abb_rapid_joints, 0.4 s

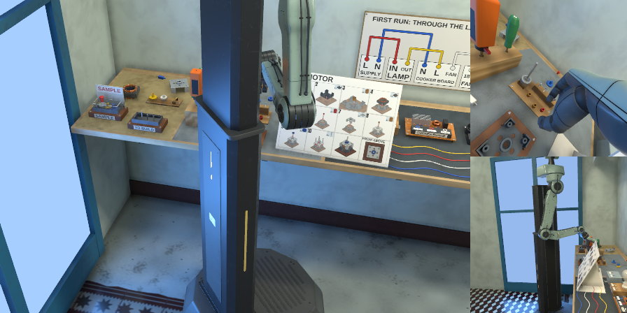R joints -75 -22 120 -6 -59 12, 170 343 130, 0 3 -100, 42 91 3, 24, tips 19 26 149, 20 84 150, 8 52 89, -13 48 79. Torso joints 826. Base. Camera -760 -1268 1183, 38 72 -58, 89 -46 1
MoveAbsJ [-75.2,-22.4,119.6,-6.4,-59.0,11.8], vmax, fine, tool0;
g_MoveTo 23.6;
Set_thumb [19.3,25.7,148.7];
Set_index [19.9,84.5,150.1];
Set_middle [7.8,52.5,89.1];
Set_ring [-13.4,48.4,79.4];
Set_torso [826.0];
Set_base [0.0,0.0,0.0];

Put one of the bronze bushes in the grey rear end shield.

MoveAbsJ [-69.6,-15.4,105.9,3.7,-51.2,-5.6], vmax, fine, tool0;
g_MoveTo 15.4;
Set_thumb [19.3,31.5,148.8];
Set_index [20.0,80.2,150.2];
Set_middle [7.8,52.6,89.3];
Set_ring [-13.4,48.4,79.5];
Set_base [0.4,0.0,0.0];
